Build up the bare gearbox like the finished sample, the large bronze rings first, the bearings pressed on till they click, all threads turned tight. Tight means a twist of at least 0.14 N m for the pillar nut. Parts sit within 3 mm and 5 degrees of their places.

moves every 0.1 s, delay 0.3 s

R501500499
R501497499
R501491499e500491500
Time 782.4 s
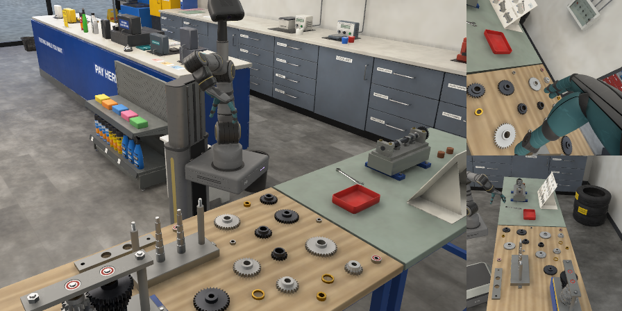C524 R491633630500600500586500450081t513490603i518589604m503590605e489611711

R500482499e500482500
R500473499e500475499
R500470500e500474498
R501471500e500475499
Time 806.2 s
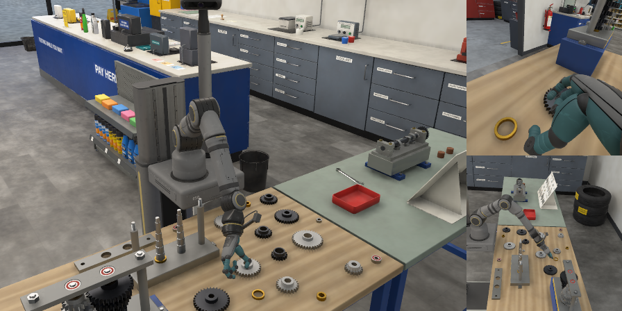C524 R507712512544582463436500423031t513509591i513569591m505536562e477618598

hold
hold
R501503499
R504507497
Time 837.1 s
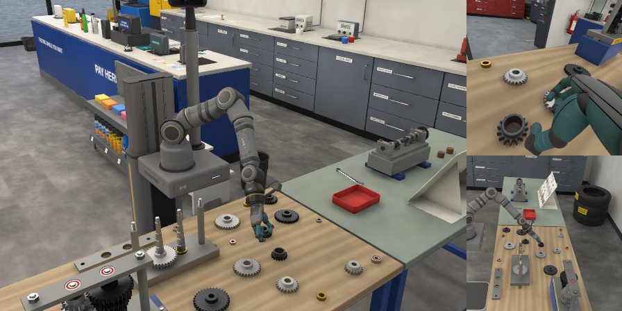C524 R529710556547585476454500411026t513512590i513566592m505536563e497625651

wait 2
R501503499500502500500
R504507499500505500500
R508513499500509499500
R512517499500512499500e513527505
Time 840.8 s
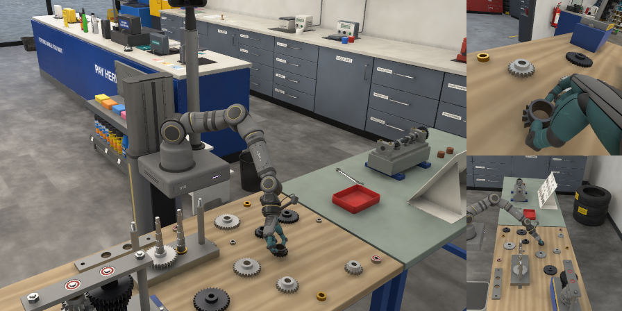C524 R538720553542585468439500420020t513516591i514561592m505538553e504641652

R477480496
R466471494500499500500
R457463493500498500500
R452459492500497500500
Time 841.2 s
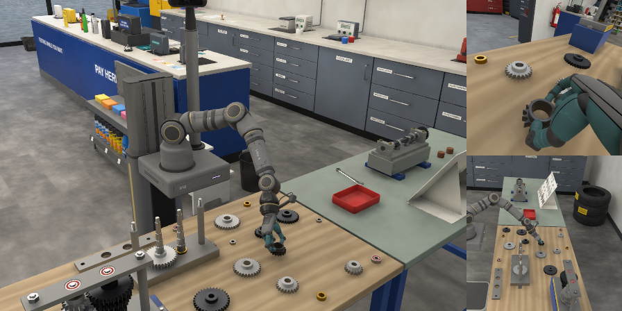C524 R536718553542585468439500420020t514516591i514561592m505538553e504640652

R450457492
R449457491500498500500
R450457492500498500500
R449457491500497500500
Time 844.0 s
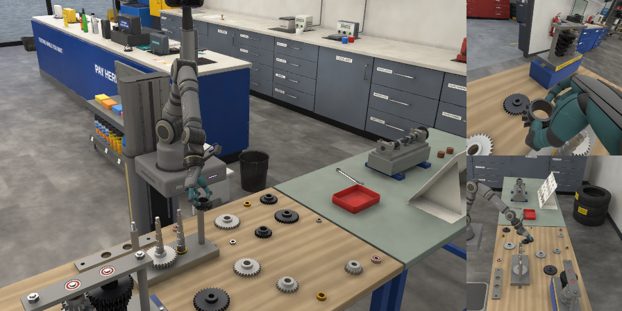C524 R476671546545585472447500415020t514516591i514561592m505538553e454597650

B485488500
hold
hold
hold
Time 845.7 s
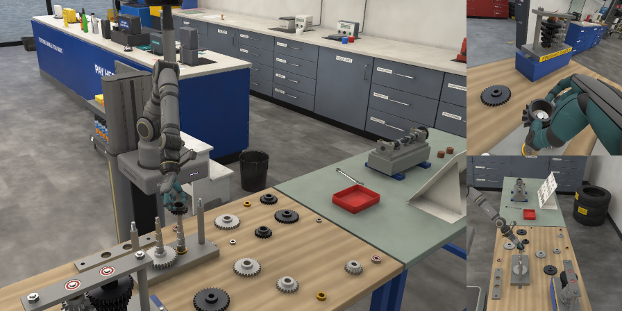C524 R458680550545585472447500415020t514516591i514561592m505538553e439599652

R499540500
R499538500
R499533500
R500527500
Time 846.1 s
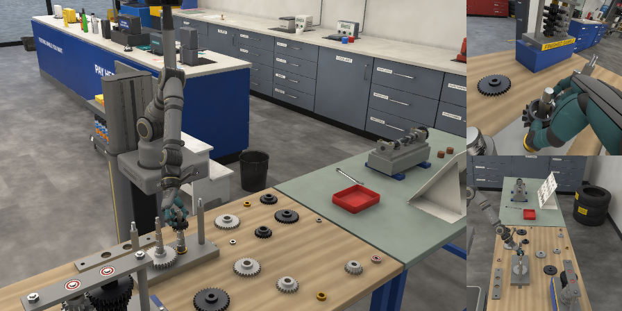C524 R459694550545585472447501415020t514516591i514561592m505538553e444603646

R500520500
R500515500
R499510500
R499506500
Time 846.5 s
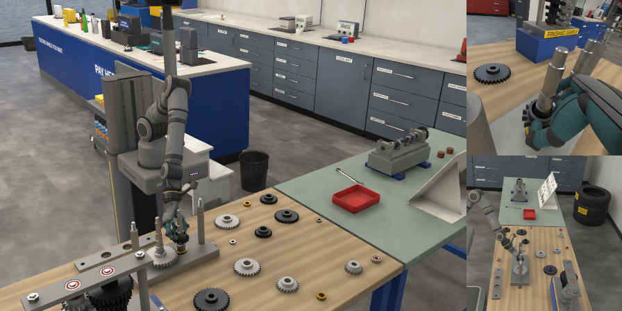C524 R458706550546585472447501415020t514516591i514561592m505538553e450610640

hold
R500500500
hold
hold
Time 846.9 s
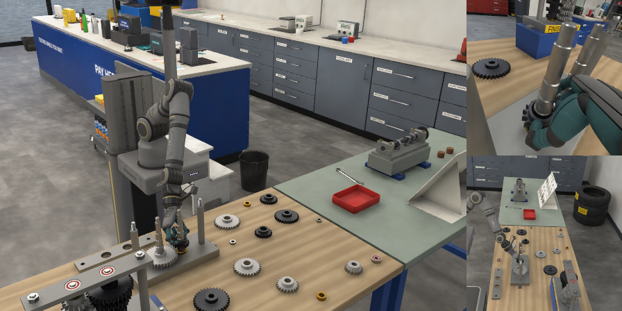C524 R458710550545585472447501415020t514516591i514561592m505538553e451612638

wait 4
R500500500
R500501500
R500504500
R500507501
R500508501
R500508500
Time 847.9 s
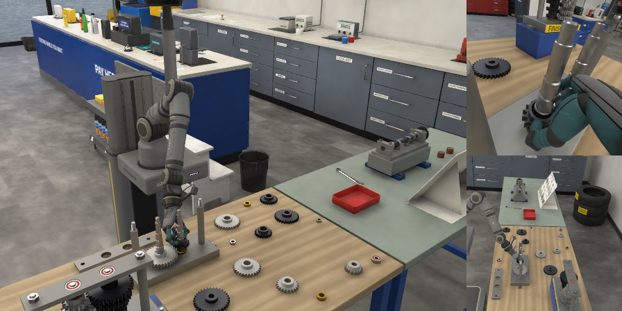C524 R458710550545585472447500415020t514516591i514561592m505538553e452613638

R500506500
R500505500
hold
hold
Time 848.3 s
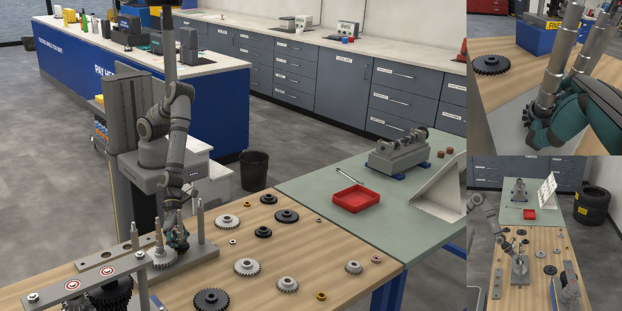C524 R458713550545585472447500415020t514517591i514561592m505538553e453614637

hold
R500500500t500506498i501492498
Rt500502499i500497499
Rt500499500i500501500
Rt500498500
Rt500497500i500502500
Rt500497500i500502500
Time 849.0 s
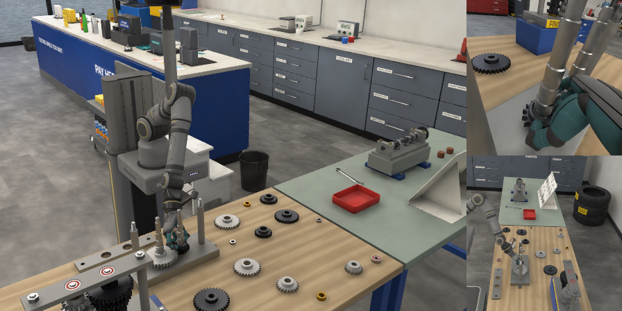C524 R458714550546585472447500415020t514517591i514561592m505538553e453615636

Rt498495500i499506500m500500501
Ri499506499m500499505
Rt499497500m500500505
Rm500500505
R499499500m500500505
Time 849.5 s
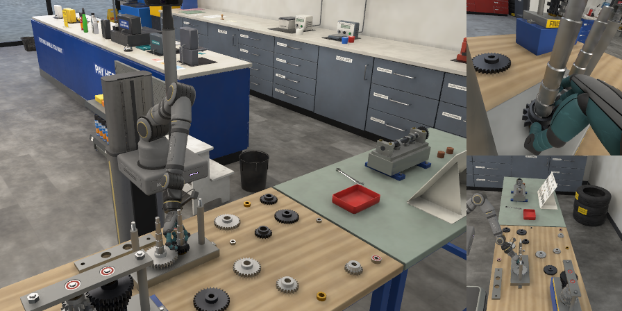C524 R459714550545585472447500415028t513512591i514566592m505537553e453615636

R498496501
R495492503m500499503
R490482506m500500502
R484471509t501503500i500497501
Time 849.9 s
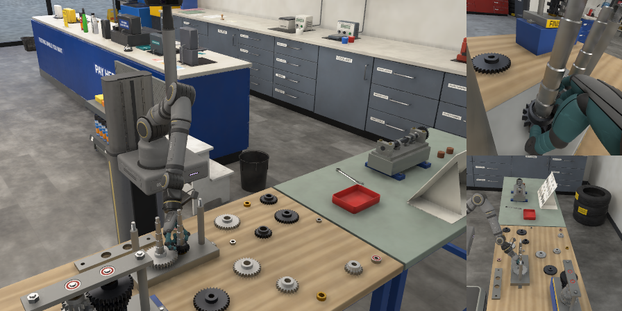C524 R458714550545585472447500415031t512510591i513569591m505537560e453615636

R478459513t501502500i500498500
R476452516t501505499i501495499m500500498
R483449518t500501500i500499500m500500499
R495450518500498500500t500505499i500496499
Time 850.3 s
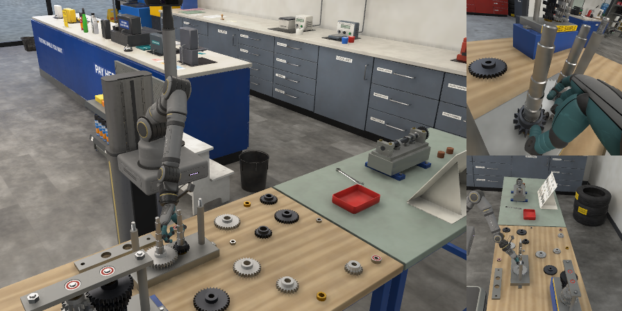C524 R454707553545585472447500415029t513511591i513568591m505537562e449610639

R513454518500497500500t500499500i500500501m500500501
R528459518501495500500
R540462518501494500500
R546463518500494500500
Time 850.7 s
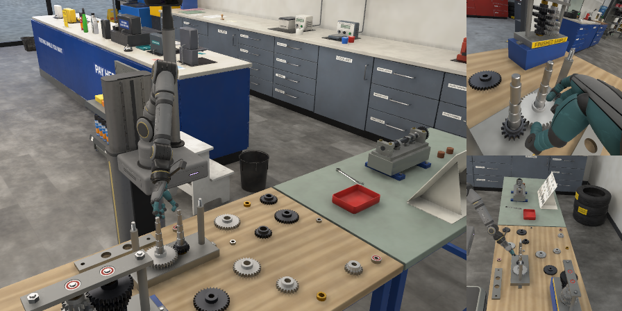C524 R449689559546584472448500414024t513514590i513565591m505537561e438599652

R549463518500494500500e504497531
R550463519500494500500
R549471518500494500500
R548483518500494500500
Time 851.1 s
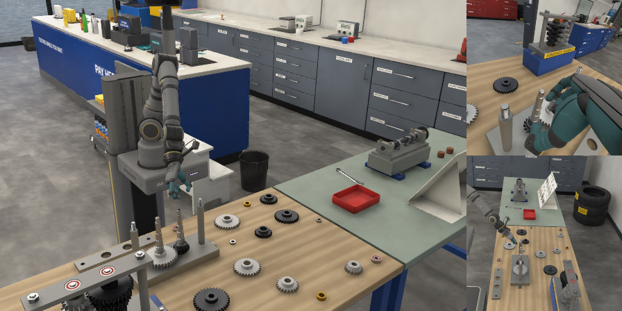C524 R463675566547585476454500411026t513513590i514566592m505537562e437595665

R546503516500494500500
R543522516500494500500
R540538515500494500500
R539547514500495500500
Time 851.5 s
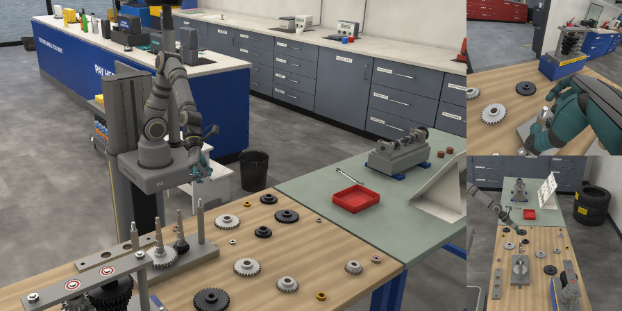C524 R481666573549585479460500408026t513512590i514566592m505537562e439595673

R538551514500495500500
R538552514500495500500
R537552514500495500500
R537551514500495500500
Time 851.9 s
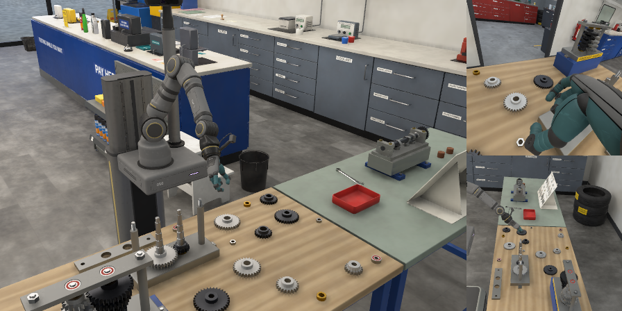C524 R496679579550585482467500406026t513512590i514566592m505537562e450599674

R535549514500495500500
R532545513500496499500
R525535510500497499500
R517524506
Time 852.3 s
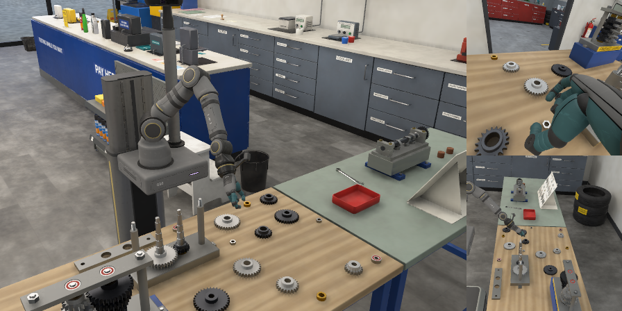C524 R510698584550585485472499404026t513512590i514566592m505537562e464610673

R509513503500498500500
R504505501
hold
hold
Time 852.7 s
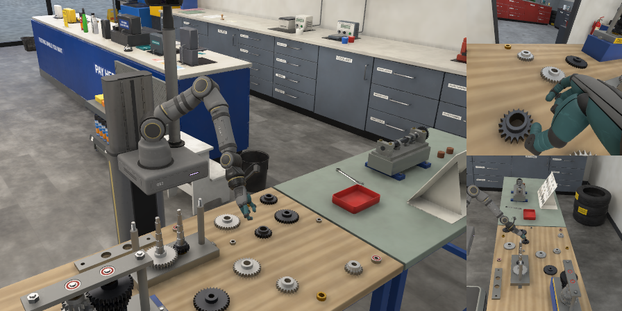C524 R518710588551585487476500403026t513512590i514566592m505537562e473620674

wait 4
R499499499
hold
hold
R499500499
hold
R500501499
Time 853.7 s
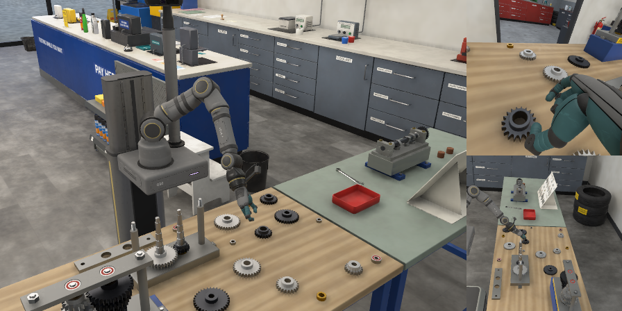C524 R519711588551585487477500403026t513512590i514566592m505537562e473621673

R502505498
R505510497
R510516496501501500500
R513520496
R514522496
R512521496500500499500
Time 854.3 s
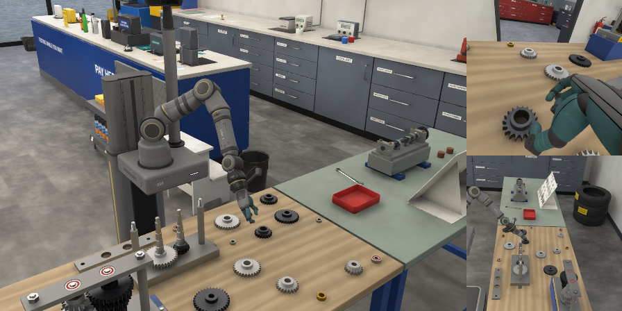C524 R520713587551585487477500403026t513512590i514566592m505537562e474622673

R510518496
R508514497
R506510498
R504507499
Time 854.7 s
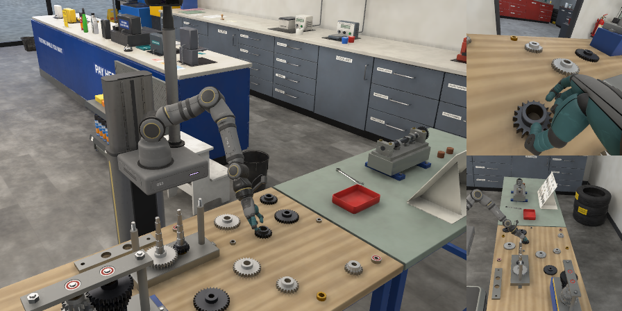C524 R525721586551585488476500403026t513512590i514566592m505537562e479630671

hold
Rm500500502
Rt500504500i500495500
hold
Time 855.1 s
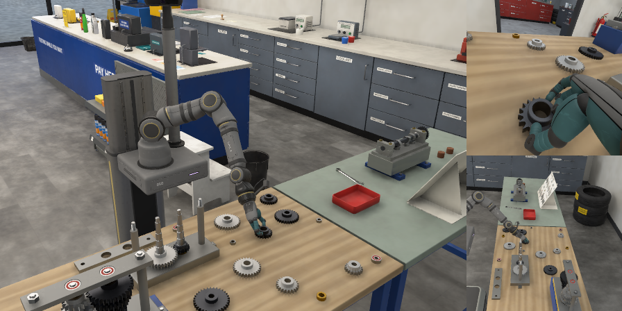C524 R527724585552585487476500403026t513512590i514566592m505537560e480634670

Ri500495500
Rt500499500i500499500
Rt500501500i500497499m500500502
Rt501505499i501493497m500500499
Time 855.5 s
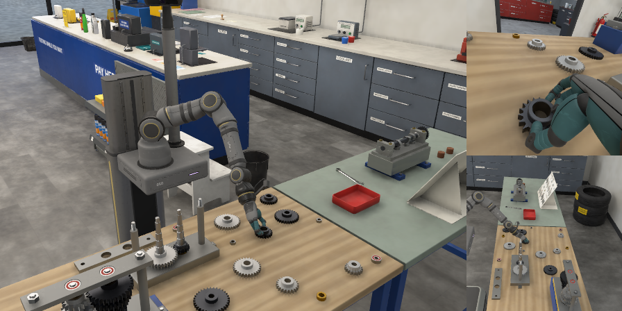C524 R527724585552585487476500403022t513515591i514562592m505537560e480634670

Rt501509498i502490496m500500498
Rm500500498
R500502500t501510497i502490497m500500498
R500499500t500510498m500500498
R500496499m500500498
R500492499i501490497m500500498
R500489499t500507498i500492498m500500498
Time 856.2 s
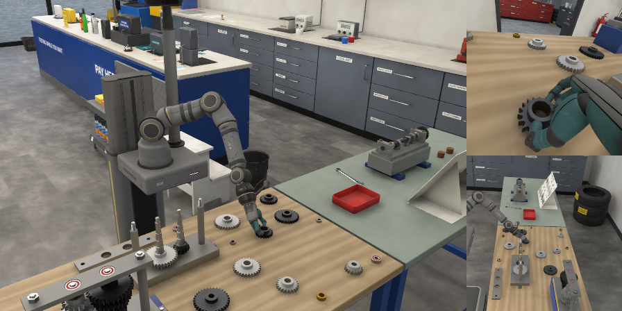C524 R527724586552585488476500403021t514515590i514560591m505537558e480635670

R499488500t501508497i501492497m500500498
R499490500t501509497i501491497m500500498
Rt501510497i502489496m500501498
hold
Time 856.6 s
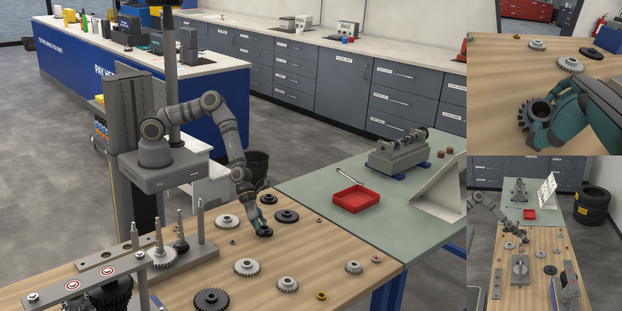C524 R528722585552585488476500403020t513516591i514560592m505537555e480633670

hold
R496495496
R490489492500501500500
R481480485500503500500
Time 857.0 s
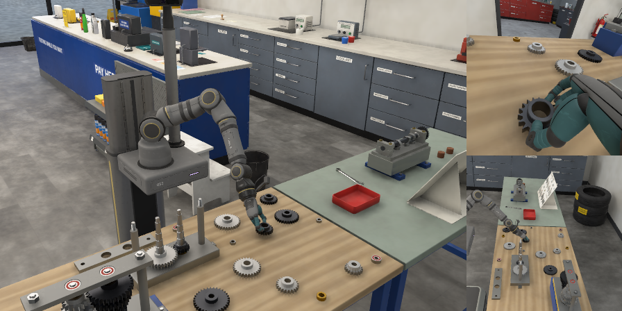C524 R527720586552585488476500403020t513516591i514561592m505538553e479631671

R473473479500504500500
R467466473500505500500
R463462470500506500500
R461459469500506500500
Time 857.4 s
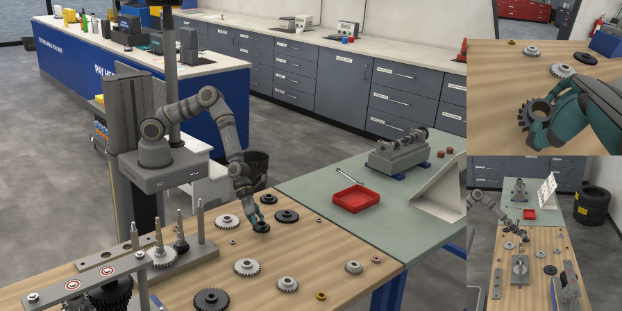C524 R524716582551585486474500403021t513516591i514561592m505538553e478628669

R460458469500506500500
R460458468500506500500
R460459468500506500500
R460459468501506500500
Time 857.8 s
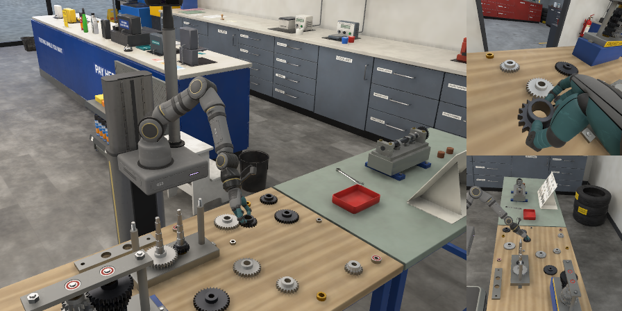C524 R511702572550585483467500405021t513516591i514561592m505538553e470618664

R460459469501506500500
R460459468500506500500e470483486
R460459469500506500500
R460460470500506500500
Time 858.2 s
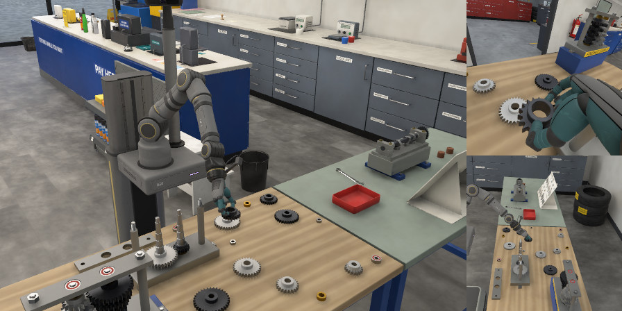C524 R496687560549585480460501408021t513516591i514561592m505538553e460609658

R459464474500506500500
R457474483500506500500
R455485494500505500500
R454498506500504500500
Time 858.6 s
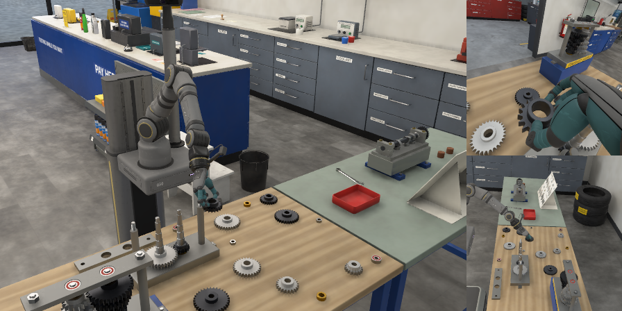C524 R482673549547585476454501411021t513516591i514561592m505538553e450603653

R457507513500503500500
R466510514500503500500
R477508510
R488504506
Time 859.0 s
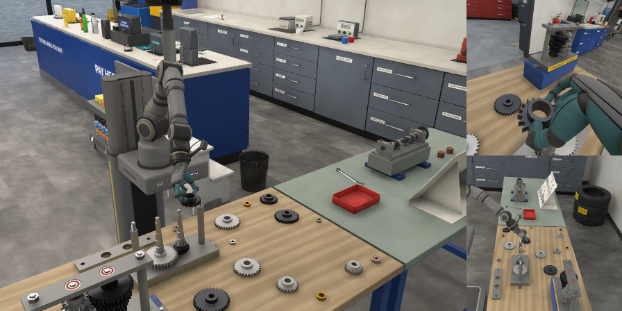C524 R466669547546585473448501414021t513516591i514561592m505538553e442599653

hold
hold
hold
R499502499
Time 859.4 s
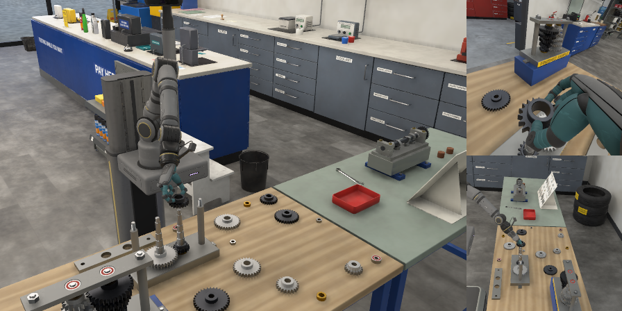C524 R458672551546585472447501415020t513516591i514561592m505538553e438597656

R499505499
R500510499
R500515499
R500521500
R499527500
